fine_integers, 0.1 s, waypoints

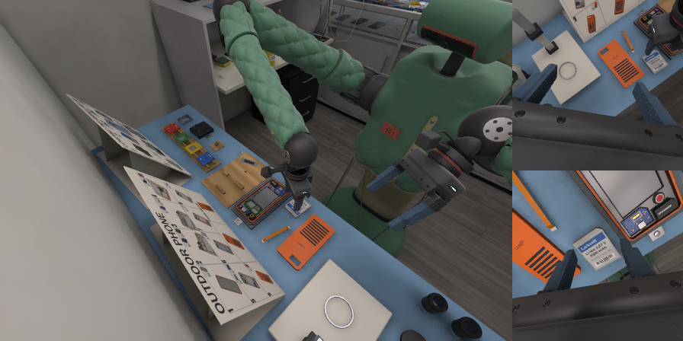R 581 -100 876, 0 -1 -100, -41 -91 0, 63. L 552 115 1067, 62 -27 -73, -65 -70 -29, 110. Base. Camera 914 156 1483, -40 -52 -75, -77 64 -4
58051,-10013,87592,30664,-6630,85,6301,55248,11486,106656,-26465,12178,-11430,11000,0,0,0

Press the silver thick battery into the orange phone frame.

56969,-9107,86874,31167,-4075,-84,6301,55261,11476,106648,-26506,12162,-11396,11000,-1,0,1
